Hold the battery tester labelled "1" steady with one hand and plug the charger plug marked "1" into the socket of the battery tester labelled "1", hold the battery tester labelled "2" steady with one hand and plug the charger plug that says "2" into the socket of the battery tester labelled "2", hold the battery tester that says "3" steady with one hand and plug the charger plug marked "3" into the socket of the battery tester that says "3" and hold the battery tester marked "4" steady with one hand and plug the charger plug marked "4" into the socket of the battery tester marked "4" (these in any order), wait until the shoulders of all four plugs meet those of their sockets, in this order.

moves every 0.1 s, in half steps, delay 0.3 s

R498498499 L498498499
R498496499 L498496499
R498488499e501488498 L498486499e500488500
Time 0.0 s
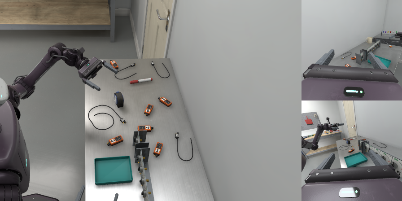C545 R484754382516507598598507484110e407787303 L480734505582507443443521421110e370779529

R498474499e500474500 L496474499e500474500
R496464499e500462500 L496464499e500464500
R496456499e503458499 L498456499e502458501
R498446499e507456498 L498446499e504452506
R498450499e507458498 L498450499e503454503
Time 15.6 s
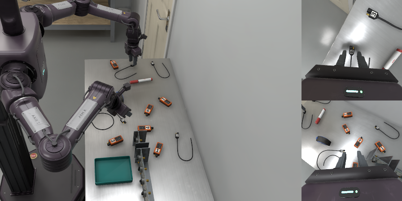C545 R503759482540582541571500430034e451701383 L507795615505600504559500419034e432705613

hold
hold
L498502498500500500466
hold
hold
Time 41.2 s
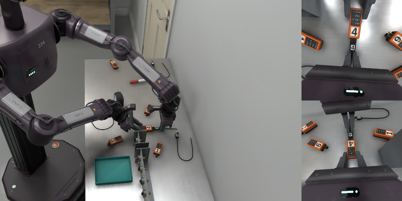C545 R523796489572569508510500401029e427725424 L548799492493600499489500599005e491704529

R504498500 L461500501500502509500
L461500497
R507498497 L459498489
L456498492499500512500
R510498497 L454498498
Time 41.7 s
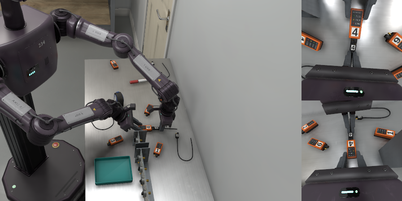C545 R523796489571569508511500401029e426725424 L547799493492600499489500599005e491703531

L452500497
L452500492
R510498497
L451500490500502513500
hold
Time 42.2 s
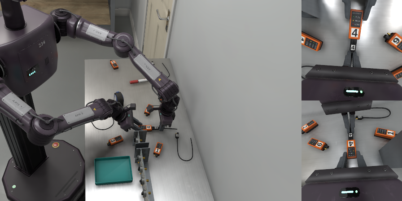C545 R523796489571570508511500401029e427725424 L547799493493600499488500599005e492702532

hold
L450500489
R513498498 L447500488
L446500490
L447500492
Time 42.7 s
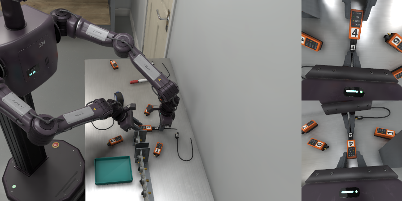C545 R523796489571570508511500401029e426725424 L547799493492600499488500599005e492702532

R508498498 L460500495499502512500
R504498498 L471498496500502509500
R497498499 L484498499500502504500
R493500499 L491498500500502500521
R489500501500498500500 L491496504
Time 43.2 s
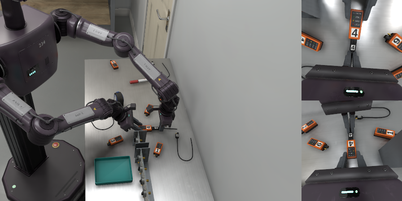C545 R523796489571570508511500401029e426725424 L547799492493600499488500599005e492702532

hold
hold
hold
hold
hold
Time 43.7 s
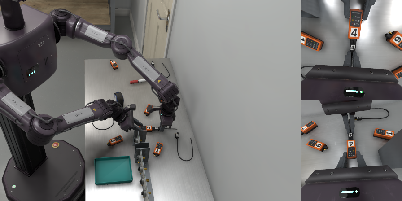C545 R523796489572569508510500401029e426725424 L548799492493600500490500599005e491703529

hold
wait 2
L488496503
L487496504
hold
hold
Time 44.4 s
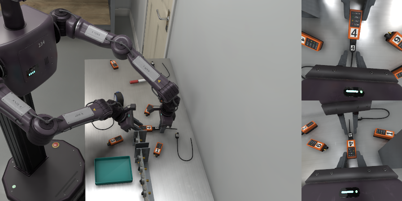C545 R523796489572569508510500401029e426725424 L547799492492600500490500599026e491703529

hold
hold
L492496502500500500481
hold
hold
hold
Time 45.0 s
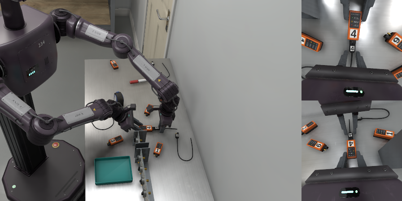C545 R523796489572569508510500401029e427725424 L547799492492600499490500599026e491703530

hold
hold
L489498501
R490500503 L482498500
R494500501 L475498499499500503500
R496500502 L468498498499500507500
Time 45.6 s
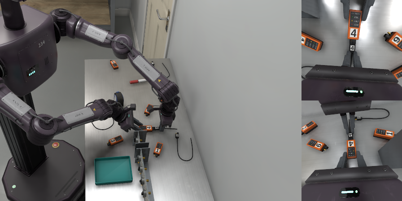C545 R523796489572569508510500401029e427725424 L547799492492600500490500599009e491703530

R501498502502500499500 L462498496500500509500
R504498500 L458498496500500509500
R506498499 L454500496499500512500
R508498498 L451500495
R510498497 L450500493
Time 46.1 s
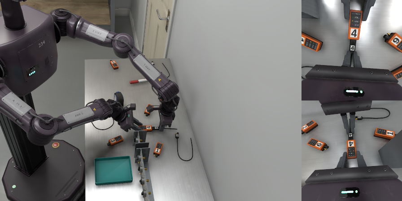C545 R523796489572569508511500401029e427725424 L547799493492600499489500599009e492703531

L450500493499502512497
hold
R507498497 L459500493501504511500
R505498497 L468500493500504509500
R503498496 L476500496501502506500
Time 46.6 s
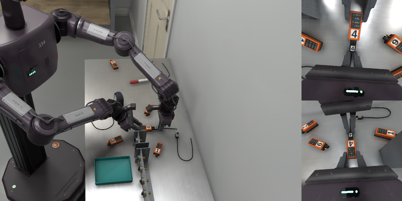C545 R523796489571570508511500401029e427725424 L546799493493600499487500599010e492702534

R498498496 L483498497499502503516
R495498498499500498500 L488498499500502500500
R491500500 L492498502500502500500
R489500501 L493498503
R487500500 L495496504
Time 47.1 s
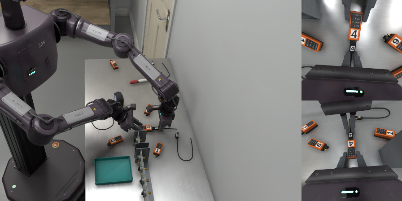C545 R523796489572569508510501401029e426725424 L547799492492600499489500599010e492703532

hold
hold
hold
R494500501
R498500501
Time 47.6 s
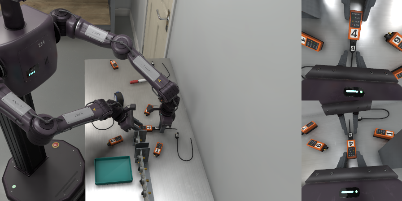C545 R523796489572568507510500401029e426725424 L547799492492600499490500599026e491703530

R498500501
hold
hold
L499498503501500497500
L504498505
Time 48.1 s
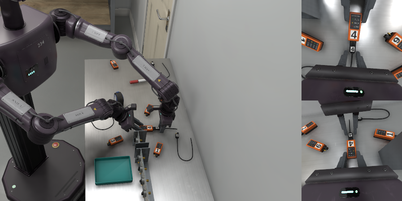C545 R524796489572569507510500401029e427725425 L547799492492600499489500599026e491704529

L502498504
hold
hold
L493496503499500498481
hold
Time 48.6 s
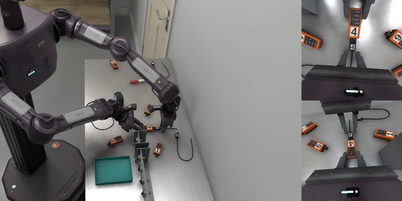C545 R524796489572569507510500401029e427725425 L549799493493600499490500599026e490705527

L490496503
hold
hold
hold
R498500501
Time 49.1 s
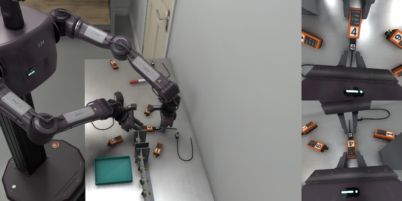C545 R524796489572569507510500401029e427725425 L549799493494600499490500599018e490704528

R500500500 L487498500501500502500
R504500498 L479498499
R505498497 L477498498499500503500
R510498497501500497500 L474500497498500505500
R513498496 L470500497
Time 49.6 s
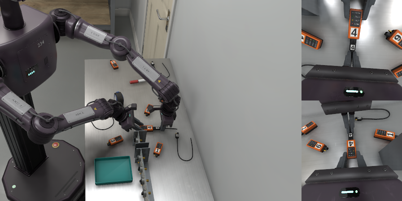C545 R524796489572569507510500401029e427725425 L549799493494600499490500599004e490704528

R515498495 L468500498501502506500
R518498496 L464502495500502509500
L463502493
hold
hold
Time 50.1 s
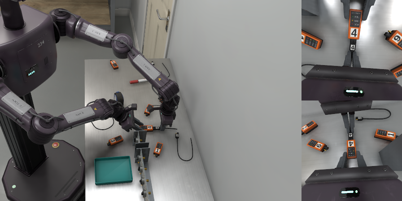C545 R524796489571569508512500401029e427724425 L548799493495600499489500599004e491703531

R513498496 L469500495
R510498497 L474500497499502507500e493508481
R505498497 L479500499e494506483
R502498499 L485500501500500504522e492508479
R499498498500500500500 L489500501501500502500e493512477
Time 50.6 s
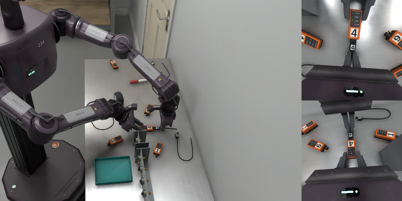C545 R524796489571569508511500401029e427725425 L548799493494600499489500599004e491704530

R497500499 L492498502e491510482
L493498503
R496498500
hold
hold
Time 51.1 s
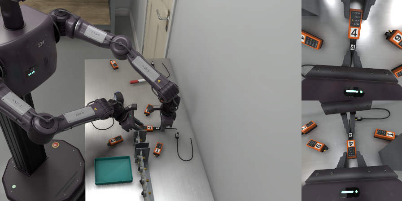C545 R524796489572569508511500401029e427725425 L549799492494600499490500599017e490704529

hold
R496500500500500500519 L493496503500500500508
hold
L490498503
hold
hold
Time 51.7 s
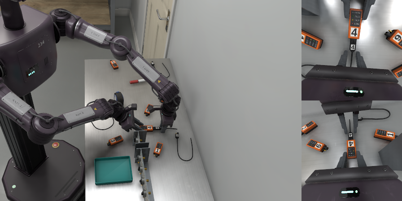C545 R524796489572569508511500401029e427725425 L549799493493600499490500599026e490704528

hold
R492490497 L494488501
R480478496 L495470503
R464464495 L495452503
R454454496 L495436503
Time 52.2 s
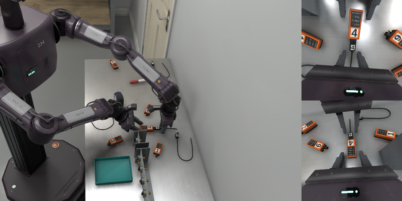C545 R524797489572569508511500401048e427725425 L549799493493600499490500599034e490704528

R448454489500502500500 L494434510502504499500
R451458481501506502500 L493442521504510500500
R447460468502510504500 L492454544505516502500
R438460450503512505500 L492460566506522504500
R432460433501512506500 L490466585508526503500
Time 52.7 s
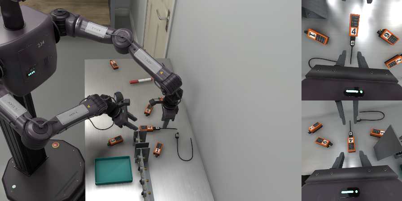C545 R514787488572569507510500401048e423723417 L549786493494600500491500600034e492696532

R431464427501514506500 L488472590508528503500e505470551
R433468421501514506500 L486480591509526505500e501472548
R436470418501514506500 L486486591509526505500
R435474416501514506500 L489490592507526505500
R438474417501514506500 L492490593508526507500
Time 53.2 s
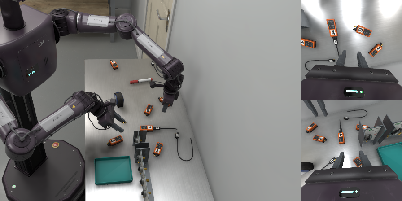C545 R496776472569573500498502400048e409722401 L548775514492599508515493599034e495684551

R438476417501514506500e441472455 L489492592508526507500
R437476415500514504500 L489494592507526505500
R438476412500516504500 L487498593508526507500
R438476412503516505500 L487498593508526507500
R438478412503514505500 L489500592508526507500e492490526
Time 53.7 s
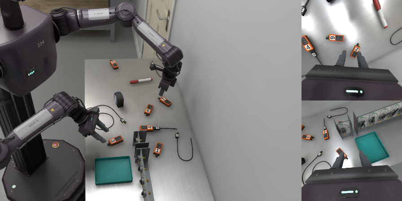C545 R481769451565576494487503401048e396719391 L546773537490598517537488592034e494681563

R439478414500514504500 L489502592508526507500e492494526
R439476414500514504500 L490502589509526509500e492500524
R439476414500514504500 L489504592507524510500e493504523
R439476414500514504500 L489506592507524510500e492502524
R439476414499514503500 L489510592507526510500
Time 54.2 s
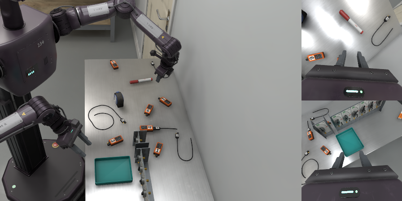C545 R464763428561578486473503404048e372710382 L544774563488596526560486579034e491679575

R439478416499514503500 L488510590507526510500
R439478416500514504500 L488510590507524510500
R439476414499514503500 L488514590507524510500
R439476414499514503500 L488520590506524513500
R438474417499514503500 L487524588506524513500
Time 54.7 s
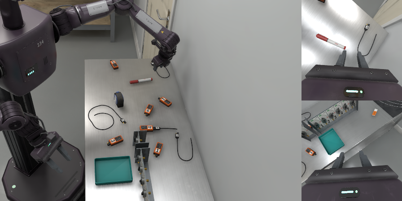C545 R447756404555580478461502408048e343698383 L541776588486593535579489561034e488679583

R438474417499516503500 L488528586506524513500
R443476423499514503500e454486533 L487530575506522513500e497536512
R453480439501510502500e467494527 L489532554507518510500e500534509
R467486460500506500500 L492524533504512505500e500526504
R484494481 L497510512501506502500
